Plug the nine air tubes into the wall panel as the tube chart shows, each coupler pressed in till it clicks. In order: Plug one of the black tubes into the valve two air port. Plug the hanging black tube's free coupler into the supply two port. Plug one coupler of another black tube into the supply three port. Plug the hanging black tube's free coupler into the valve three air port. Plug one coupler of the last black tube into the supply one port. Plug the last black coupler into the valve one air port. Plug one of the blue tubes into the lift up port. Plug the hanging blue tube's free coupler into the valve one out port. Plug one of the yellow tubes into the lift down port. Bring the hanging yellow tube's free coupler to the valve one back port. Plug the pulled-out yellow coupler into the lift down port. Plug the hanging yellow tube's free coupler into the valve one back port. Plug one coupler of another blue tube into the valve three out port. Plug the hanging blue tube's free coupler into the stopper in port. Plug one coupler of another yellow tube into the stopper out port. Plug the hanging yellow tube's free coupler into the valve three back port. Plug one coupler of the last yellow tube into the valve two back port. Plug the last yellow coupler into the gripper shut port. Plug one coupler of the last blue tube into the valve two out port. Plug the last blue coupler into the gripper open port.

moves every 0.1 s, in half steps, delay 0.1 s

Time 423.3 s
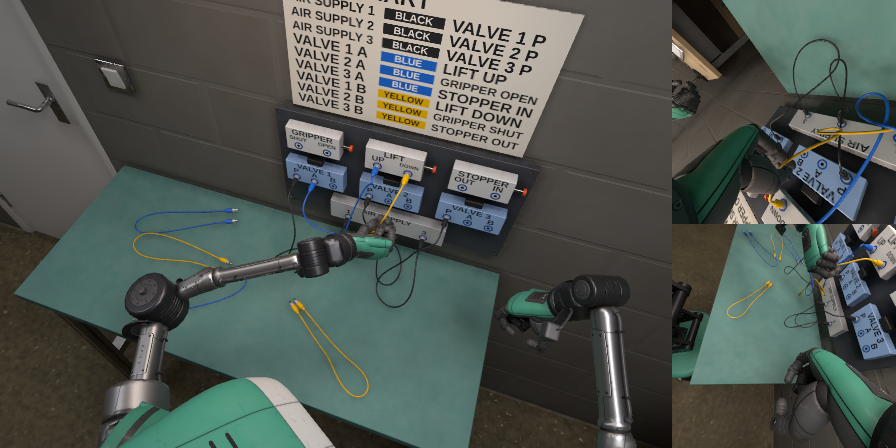C553 R585715339512595472437529572012t517528607i517566608m507544574r490541566l479539559e589696263 L522707404536509593422448536000t515456623i524450626m506449624r490459558l479459553e407711358

L495486442485502505500r500499499
L495484442485502505500
L498478444487504506500r499499499
L502470446487504506500r499499499
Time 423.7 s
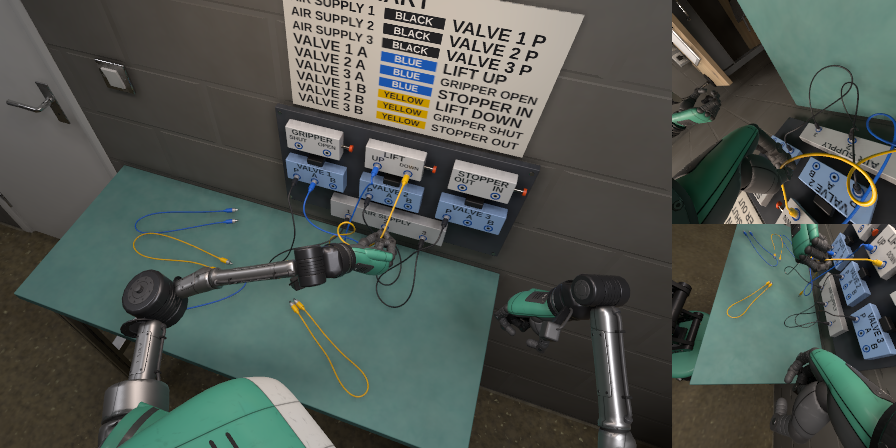C553 R586715339512595472437530572012t517528607i517566608m507544574r490541566l479539559e589696263 L520705392537520591425449542000t514456623i524450625m506449624r490458557l478459551e407708358

L505464448487502506500
L507460452487502506500r500499499
L508460455487502506500
L506458454487502506500e524462496
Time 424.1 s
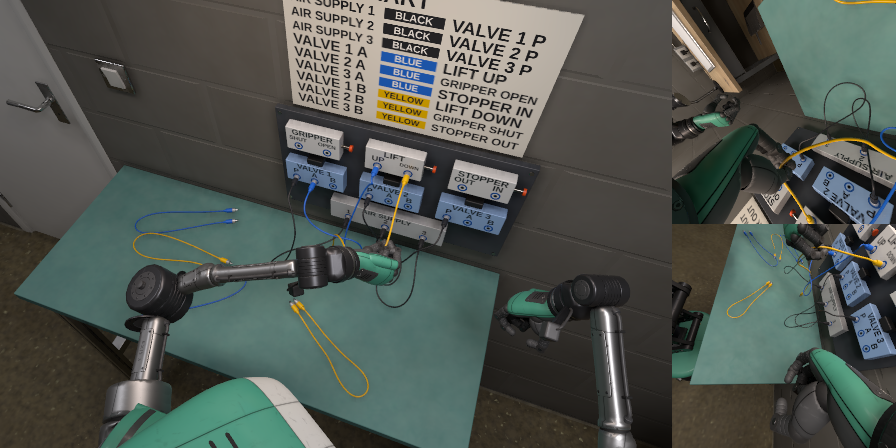C553 R586715339512595472437530572012t517528607i517566608m507544574r490541566l479539559e589696263 L522698381538530587428450549000t515456623i524450625m506450624r490457556l478458551e411702358

L507458452487502506500
L507456449487504506500
L508456448485504505500
L507454445488504504500
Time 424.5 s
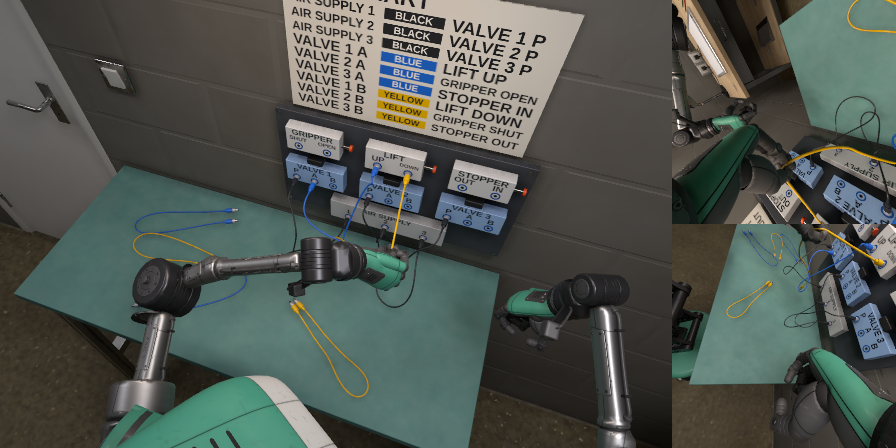C553 R586715340512595471437530572012t517528607i517566608m507544574r490541566l479539559e589696263 L523691374538539584431452554000t514457624i524451625m506450624r490457556l478458551e417695357

L507454442488504504500
L507456442488504504500
L504464457491500503500
L505474474492500505500
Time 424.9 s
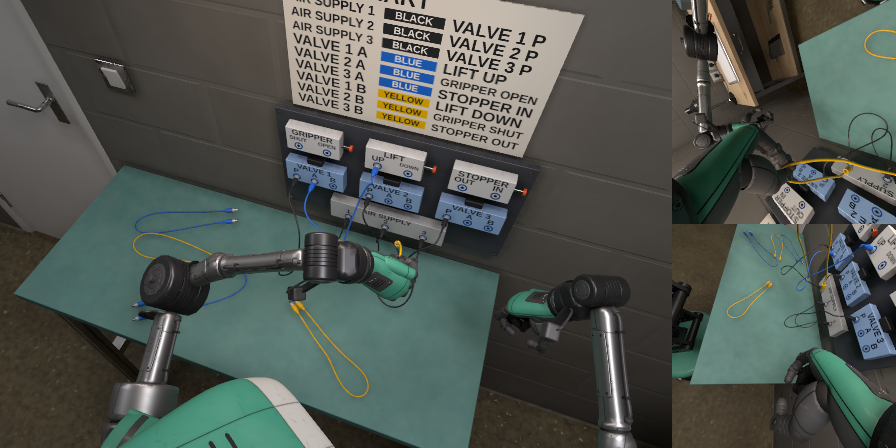C553 R585715339512595472438529572012t517528607i517566608m507544574r490541566l479539559e589696263 L524682361538550578435455561000t515458624i523452625m506450623r490457556l478458551e423689355

L502486489
L501496498
hold
hold
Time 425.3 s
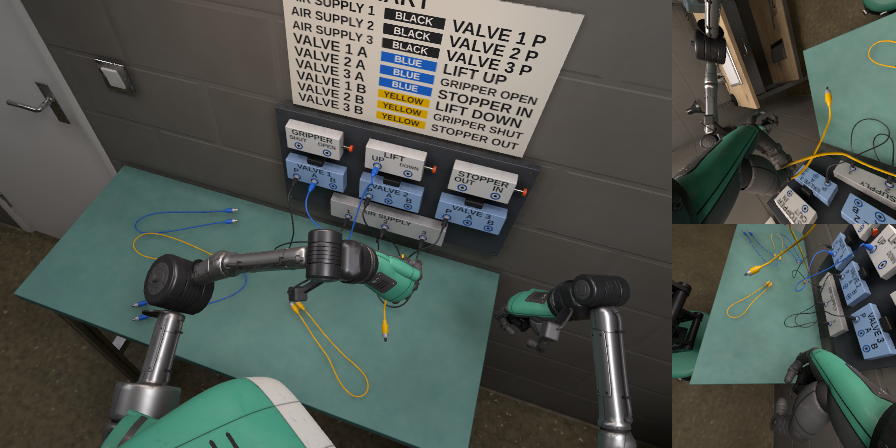C553 R586715339512595472437530572012t517528607i517566608m507544574r490541566l479539559e589696263 L525679359538552577435456562000t514458624i523452625m506450623r490457556l478458551e426686354

hold
hold
hold
hold
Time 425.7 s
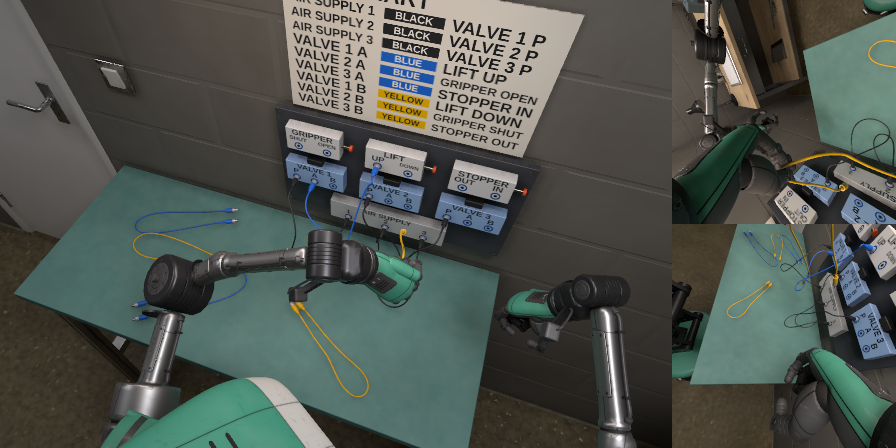C553 R586715339512595472437529572012t517528607i517566608m507544574r490541566l479539559e589696263 L525679359538552577435456562000t514458624i523452625m506450623r490457556l478458551e426686354

hold
hold
hold
hold
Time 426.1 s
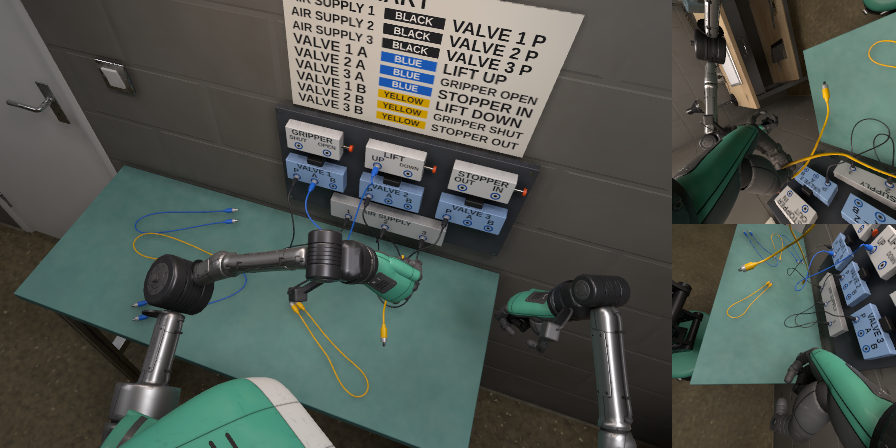C553 R586715339512595472437529572012t517528607i517566608m507544574r490541566l479539559e589696263 L525679359538552577435456562000t514458624i523452625m506450623r490457556l478458551e426686354

hold
hold
hold
hold
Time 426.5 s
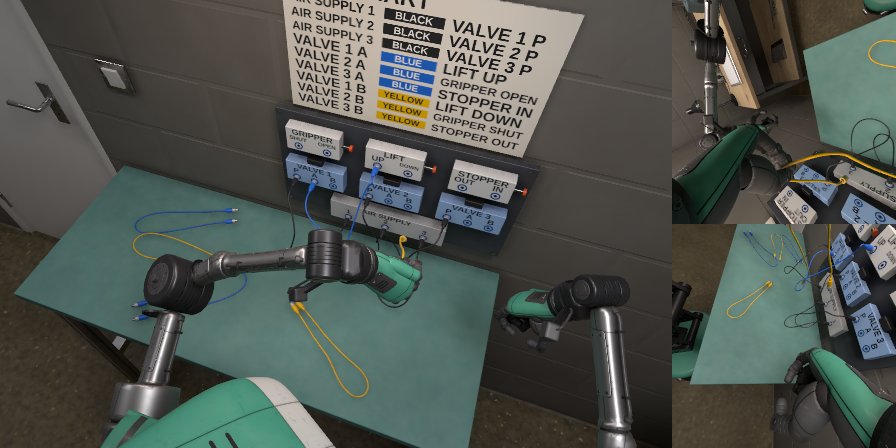C553 R586715339512595472437529572012t517528607i517566608m507544574r490541566l479539559e589696263 L525679359538552577435456562000t514458624i523452625m506450623r490457556l478458551e426686354

hold
hold
hold
hold
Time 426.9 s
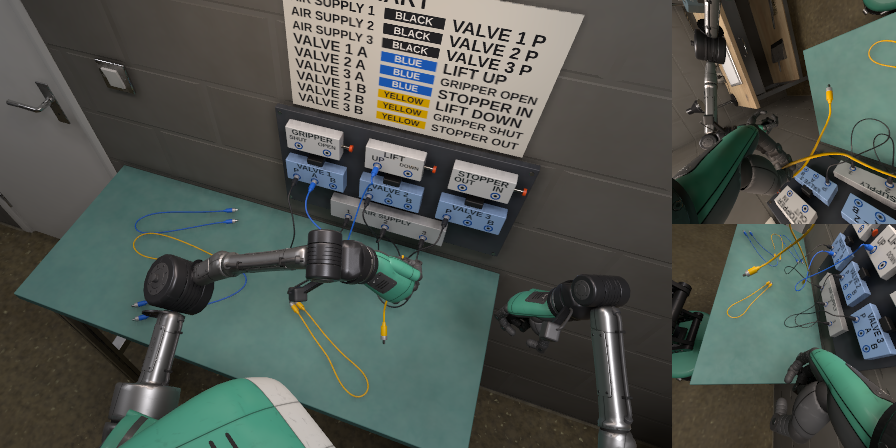C553 R586715339512595472437529572012t517528607i517566608m507544574r490541566l479539559e589696263 L525679359538552577435456562000t514458624i523452625m506450623r490457556l478458551e426686354

hold
hold
hold
hold
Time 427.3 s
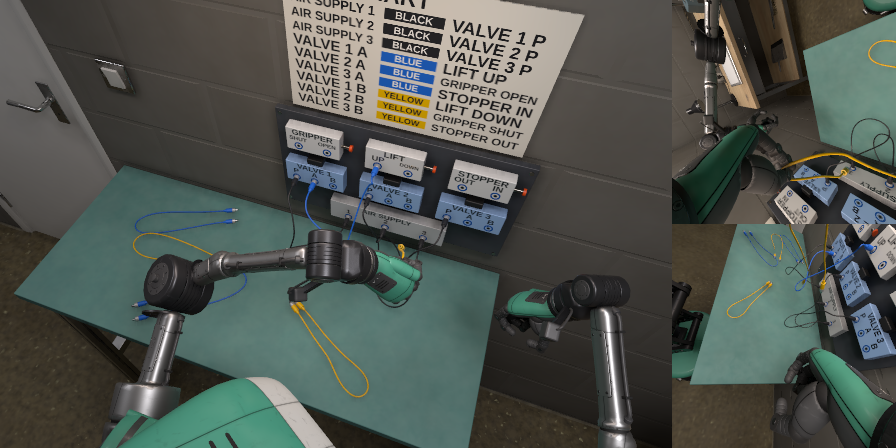C553 R586715339512595472437529572012t517528607i517566608m507544574r490541566l479539559e589696263 L525679359538552577435456562000t514458624i523452625m506450623r490457556l478458551e426686354

hold
hold
hold
hold
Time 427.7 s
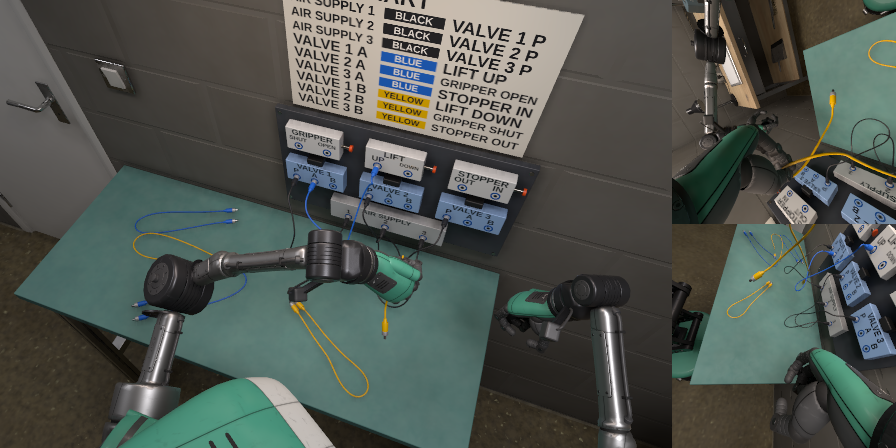C553 R586715339512595472437529572012t517528607i517566608m507544574r490541566l479539559e589696263 L525679359538552577435456562000t514458624i523452625m506450623r490457556l478458551e426686354

hold
hold
hold
hold
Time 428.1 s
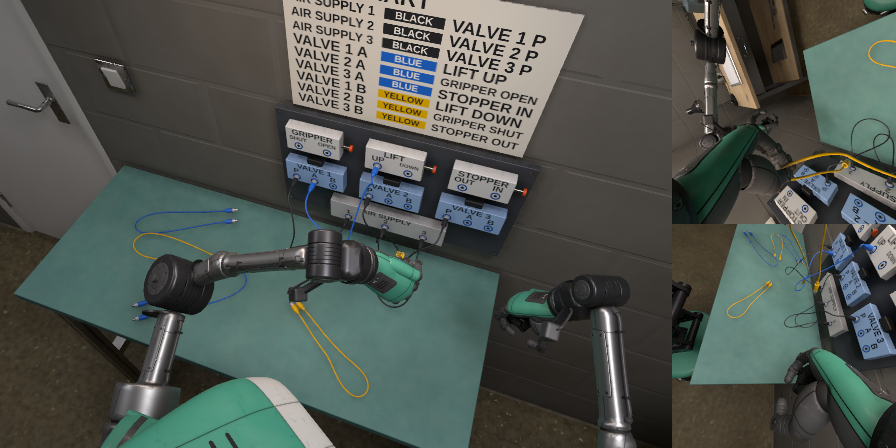C553 R586715339512595472437529572012t517528607i517566608m507544574r490541566l479539559e589696263 L525679359538552577435456562000t514458624i523452625m506450623r490457556l478458551e426686354

hold
hold
hold
hold
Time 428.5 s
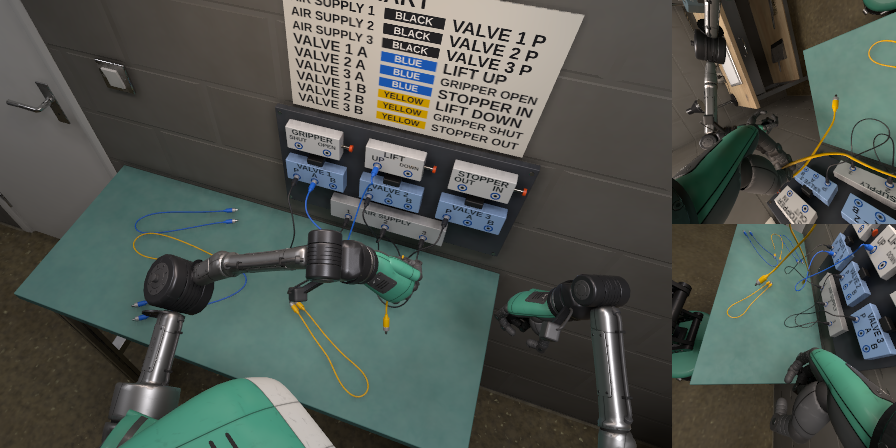C553 R586715339512595472437529572012t517528607i517566608m507544574r490541566l479539559e589696263 L525679359538552577435456562000t514458624i523452625m506450623r490457556l478458551e426686354

hold
hold
hold
hold
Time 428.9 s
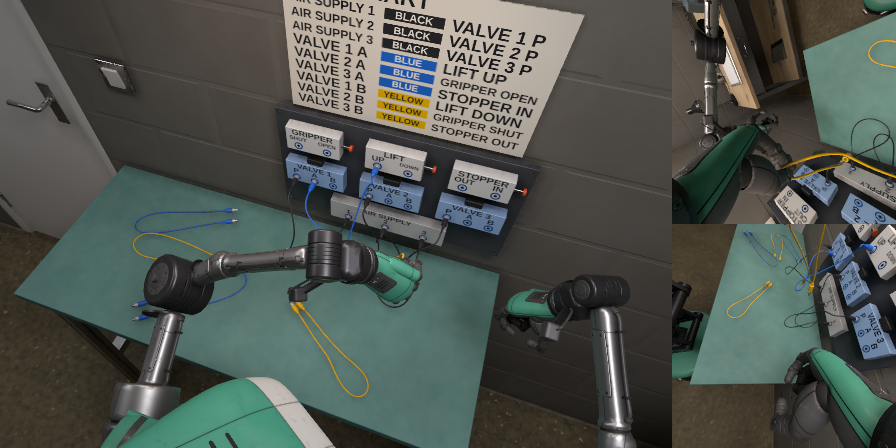C553 R586715339512595472437529572012t517528607i517566608m507544574r490541566l479539559e589696263 L525679359538552577435456562000t514458624i523452625m506450623r490457556l478458551e426686354

hold
hold
hold
hold
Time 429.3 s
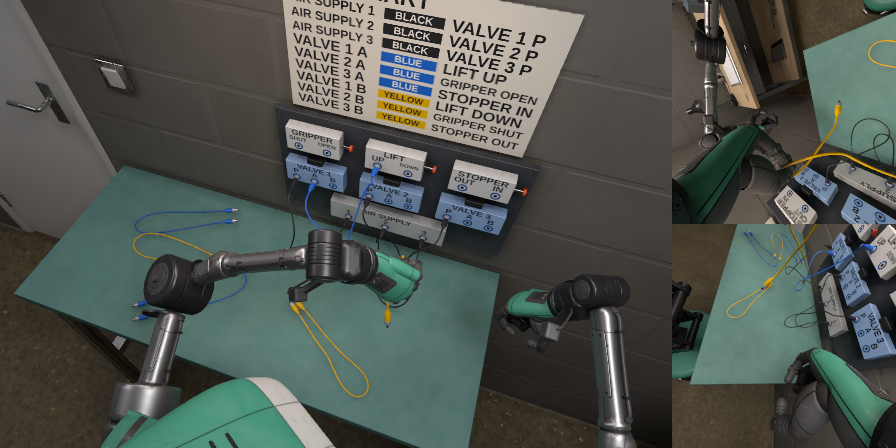C553 R586715339512595472437529572012t517528607i517566608m507544574r490541566l479539559e589696263 L525679359538552577435456562000t514458624i523452625m506450623r490457556l478458551e426686354

hold
hold
hold
hold
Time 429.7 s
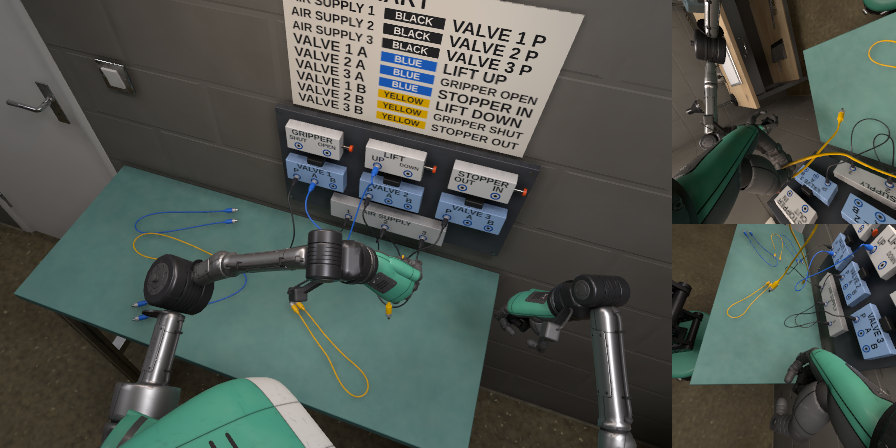C553 R586715339512595472437529572012t517528607i517566608m507544574r490541566l479539559e589696263 L525679359538552577435456562000t514458624i523452625m506450623r490457556l478458551e426686354

hold
hold
hold
hold
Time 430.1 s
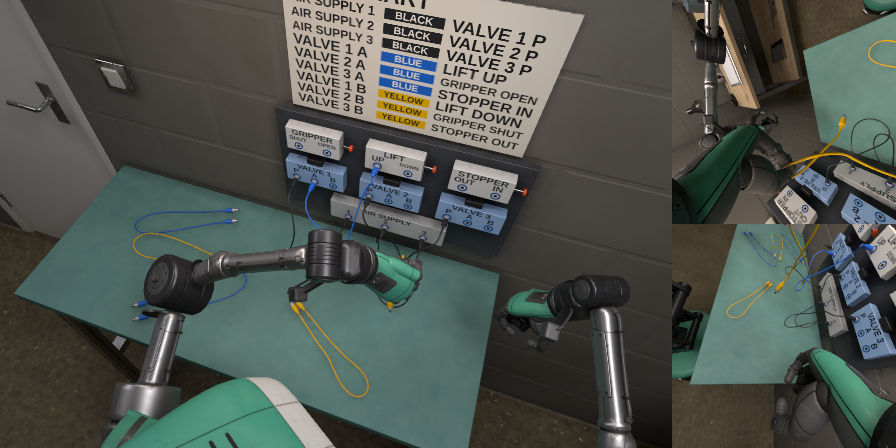C553 R586715339512595472437529572012t517528607i517566608m507544574r490541566l479539559e589696263 L525679359538552577435456562000t514458624i523452625m506450623r490457556l478458551e426686354

hold
hold
hold
hold
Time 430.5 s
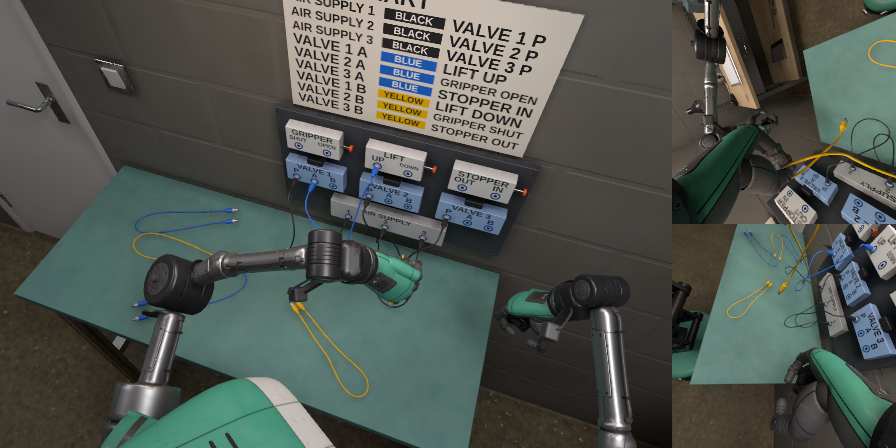C553 R586715339512595472437529572012t517528607i517566608m507544574r490541566l479539559e589696263 L525679359538552577435456562000t514458624i523452625m506450623r490457556l478458551e426686354

hold
hold
hold
hold
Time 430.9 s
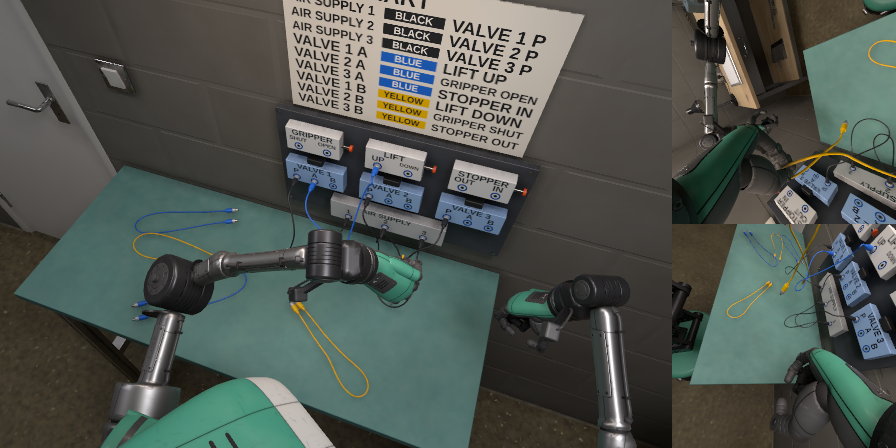C553 R586715339512595472437529572012t517528607i517566608m507544574r490541566l479539559e589696263 L525679359538552577435456562000t514458624i523452625m506450623r490457556l478458551e426686354

hold
hold
hold
hold
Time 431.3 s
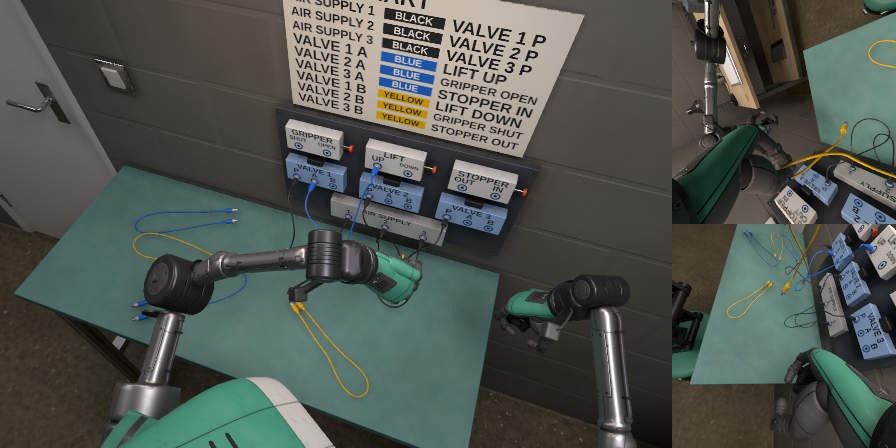C553 R586715339512595472437529572012t517528607i517566608m507544574r490541566l479539559e589696263 L525679359538552577435456562000t514458624i523452625m506450623r490457556l478458551e426686354

hold
hold
L506484494501502498500
L514470490502504497500
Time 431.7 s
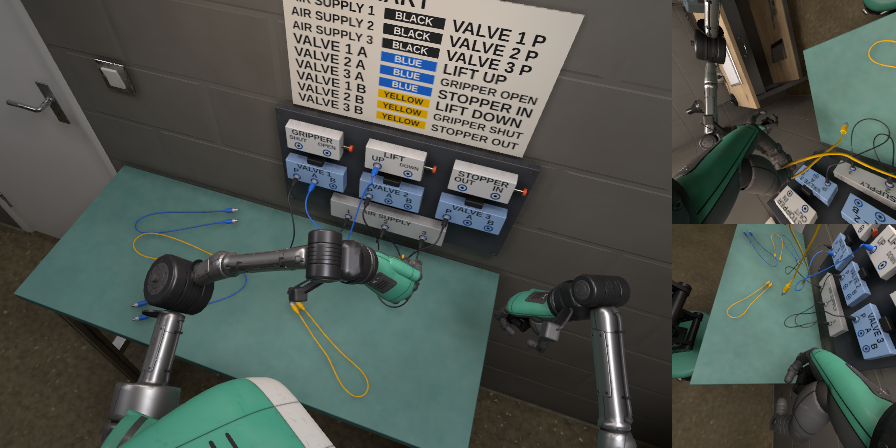C553 R585715339512595472437529572012t517528607i517566608m507544574r490541566l479539559e589696263 L525679359538552577435456562000t514458624i523452625m506450623r490457556l478458551e426686354

L520460487504504498500
L524456485507504497500
L525454483507506497500
L524454485507506497500
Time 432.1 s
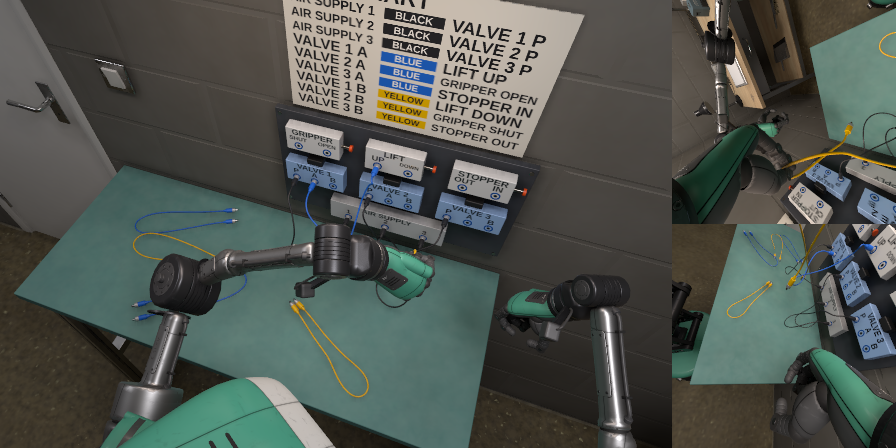C553 R586715339512595472437530572012t517528607i517566608m507544574r490541566l479539559e589696263 L529672357541549577436455563000t514458624i523452625m506450623r490457556l478458551e430682352

L523454486507504497500
L523454486508504495500e518472480
L523454484506506494500e519468479
L523454484505506496500
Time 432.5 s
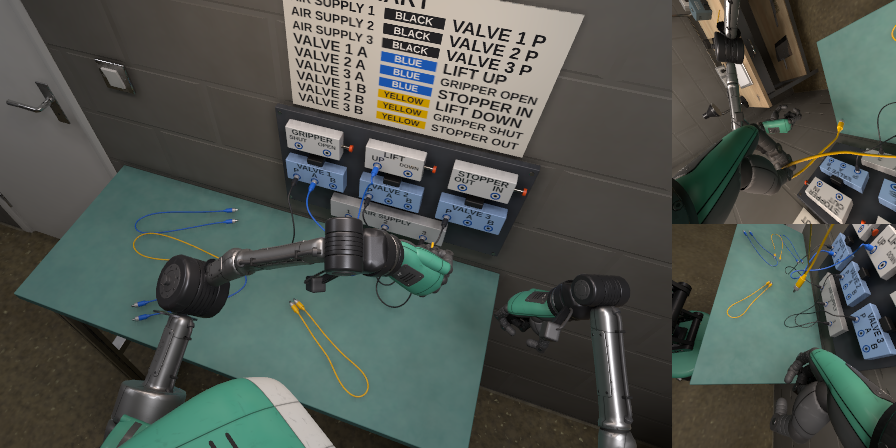C553 R586715339512595472437530572012t517528607i517566608m507544574r490541566l479539559e589696263 L535661354545544577438454563000t514458624i523452625m506450623r490457556l478458551e435676348

L518464488505504496500
L513474492504502498500
L507484497
L504492498503502499500
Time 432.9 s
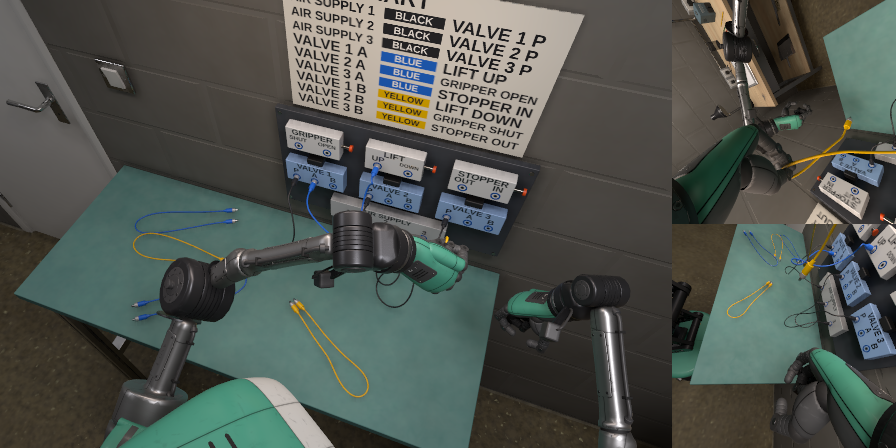C553 R586715339512595472437530572012t517528607i517566608m507544574r490541566l479539559e589696263 L539654351548542577438453563000t514458624i523452625m506450623r490457556l478458551e439671344

hold
hold
hold
hold
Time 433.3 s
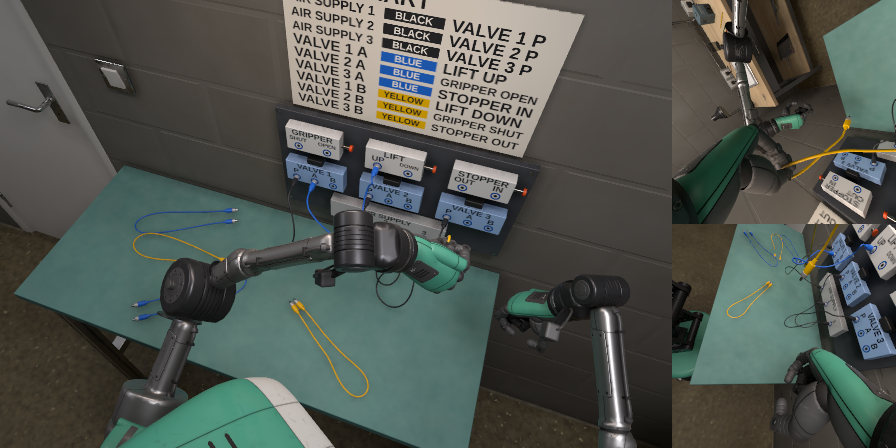C553 R585715339512595472437529572012t517528607i517566608m507544574r490541566l479539559e589696263 L539653351549541577439453563000t514458624i523452625m506450623r490457556l478458551e440671343

hold
hold
hold
hold
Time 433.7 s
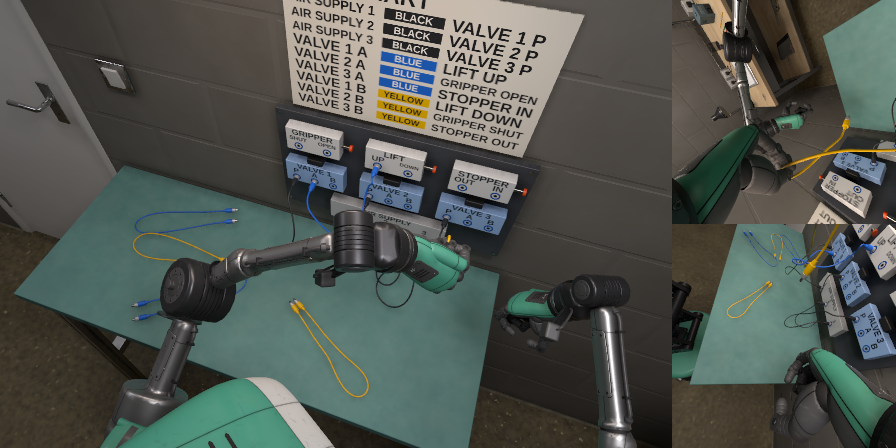C553 R586715339512595472437529572012t517528607i517566608m507544574r490541566l479539559e589696263 L539653351549541577439453563000t514458624i523452625m506450623r490457556l478458551e440671343

hold
L488488511501500498500
L477478524504500498500
L468470534505500496500
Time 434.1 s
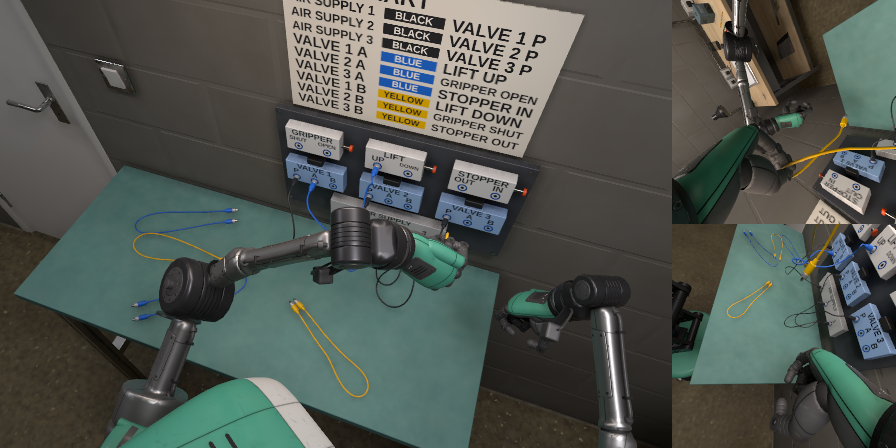C553 R586715339512595472437529572012t517528607i517566608m507544574r490541566l479539559e589696263 L538652353549540578438453563000t514458624i523452625m506450623r490457556l478458551e439671343

L465466539508500495500
L464464541508500495500
L464464541508498495500
L464464541508498495500
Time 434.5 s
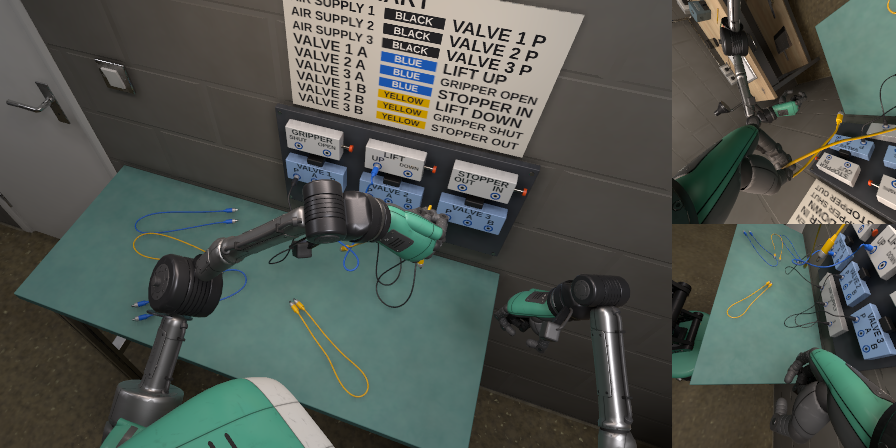C553 R585715339512595472437529572012t517528607i517566608m507544574r490541566l479539559e589696262 L531645361550534579437452561000t514458624i523452625m506450623r490457556l478458551e434670345

L462464540508500495500
L462466540508500495500
L463466543508500495500
L464466541508500495500
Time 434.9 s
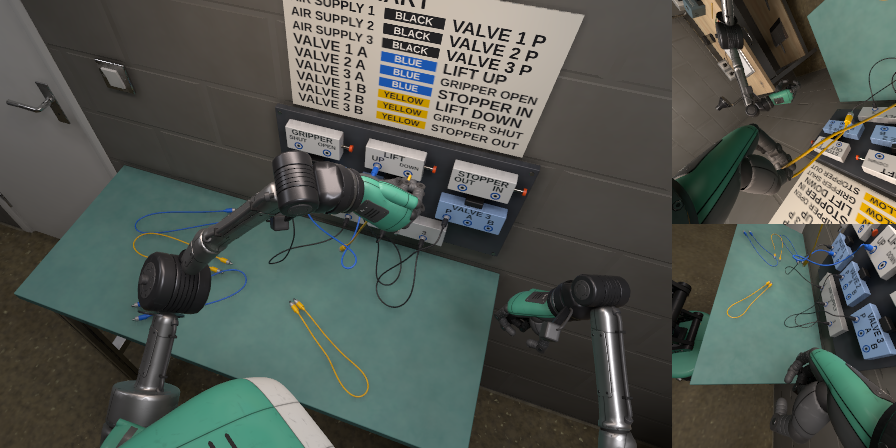C553 R585715339512595472437529572012t517528607i517566608m507544574r490541566l479539559e589696262 L523637370551528581435451558000t514458624i523452625m506450623r490457556l478458551e430670346

L464466541508498495500
L463466543508498495500
L464468541508500495500
L472474532508500495500
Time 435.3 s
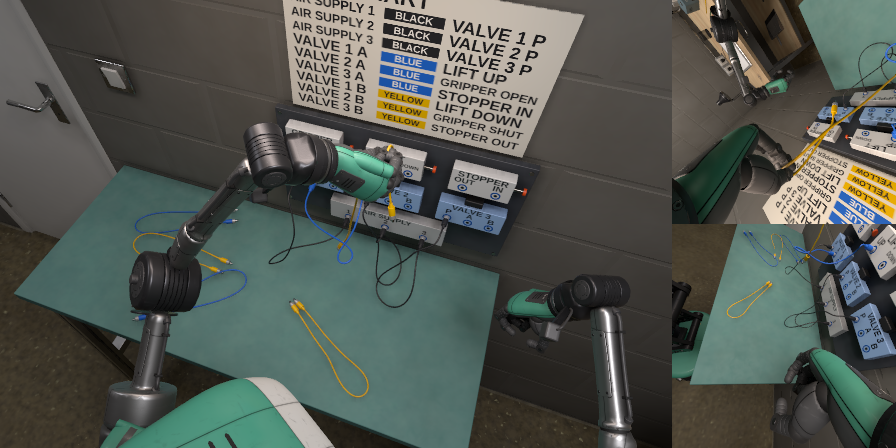C553 R586715339512595472437529572012t517528607i517566608m507544574r490541566l479539559e589696262 L515630380552522583433450555000t514458624i523452625m506450623r490457556l478458551e426669346

L481482521
L490488512503500499500
L495492504503500499500
L497496501
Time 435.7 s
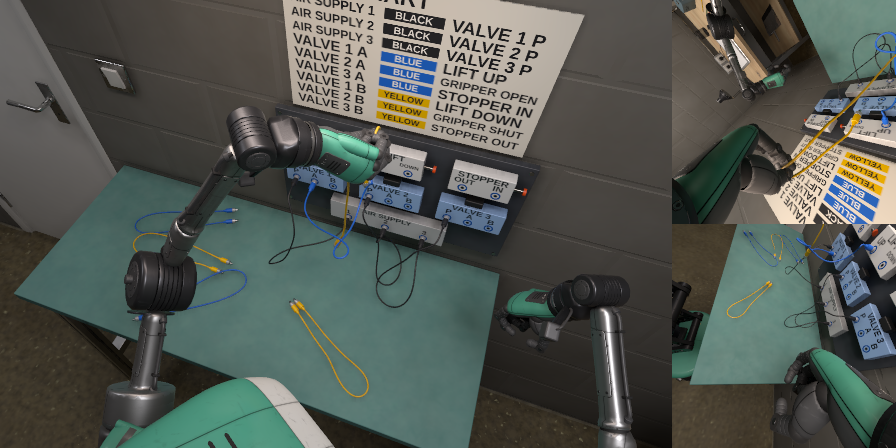C553 R585715339512595472437529572012t517528607i517566608m507544574r490541566l479539559e589696263 L512626384552518583432449553000t514458624i523452625m506450623r490457556l478458551e425668346

hold
hold
hold
hold
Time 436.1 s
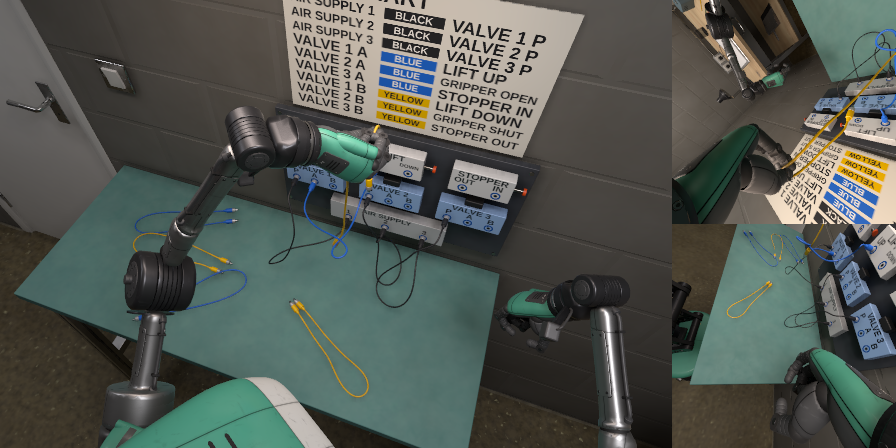C553 R585715339512595472437529572012t517528607i517566608m507544574r490541566l479539559e589696263 L511626384552518584432449553000t514458624i523452625m506450623r490457556l478458551e424668346

hold
hold
hold
hold
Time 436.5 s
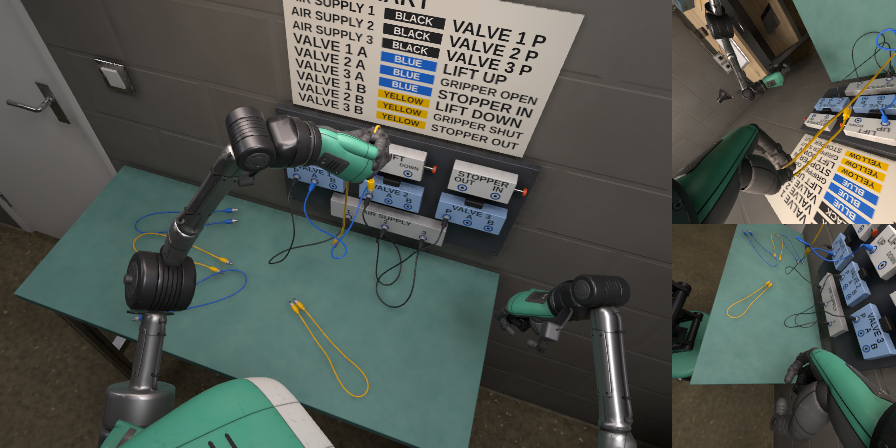C553 R586715339512595472437529572012t517528607i517566608m507544574r490541566l479539559e589696263 L511626384552518584432449553000t514458624i523452625m506450623r490457556l478458551e424668346

hold
hold
hold
hold
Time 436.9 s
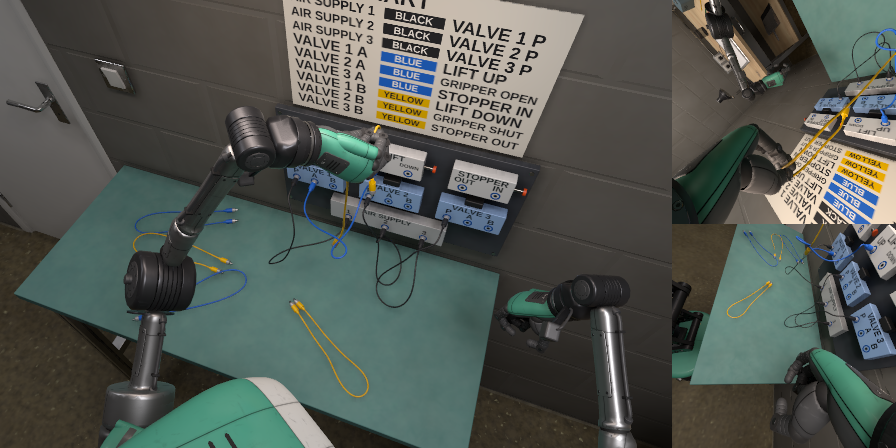C553 R586715339512595472437529572012t517528607i517566608m507544574r490541566l479539559e589696263 L511626384552518584432449553000t514458624i523452625m506450623r490457556l478458551e424668346

hold
hold
hold
hold
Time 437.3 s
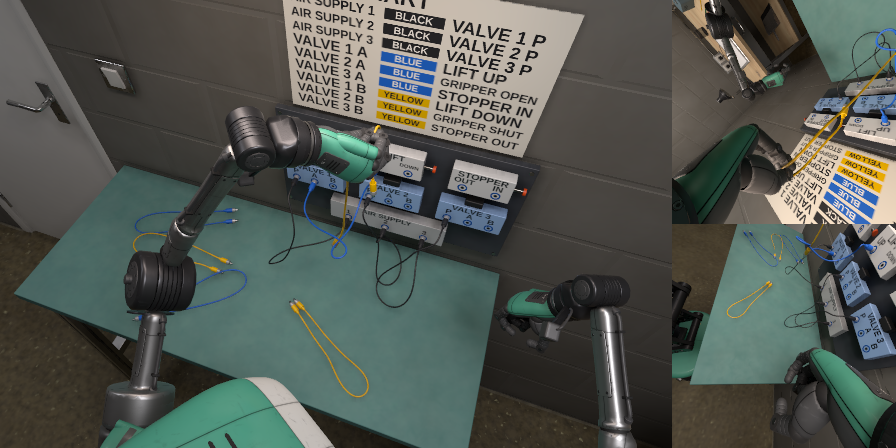C553 R586715339512595472437529572012t517528607i517566608m507544574r490541566l479539559e589696263 L511626384552518584432449553000t514458624i523452625m506450623r490457556l478458551e424668346

hold
L487508508e482506505
L474516519
L461522527501502498500
L457522529
